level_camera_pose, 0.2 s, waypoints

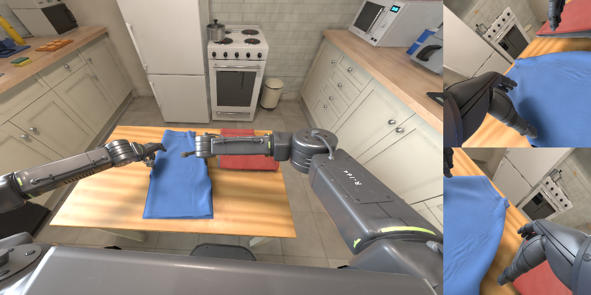R -67 544 383, 1 100 -1, -6 1 100, 81, tips 13 -11 103, 18 89 104, 3 89 105, -11 90 103, -23 88 85. L -275 546 362, 1 100 2, -23 2 -97, 81, tips 12 11 103, 18 -88 105, 3 -90 105, -11 -90 102, -24 -88 86. Base. Head 4 52. Camera 642, 0 79 61, 100 0 0
R483636346501600499494501600081t500500500i500500500m500500500r500500500l500500500 L431636340501600502477502403081t500500500i500500500m500500500r500500500l500500500 B500500500 E500500

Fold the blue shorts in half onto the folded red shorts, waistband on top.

R478639345500600500496500600081 L427639342501600502487502401081i500498500m500499500 E499500
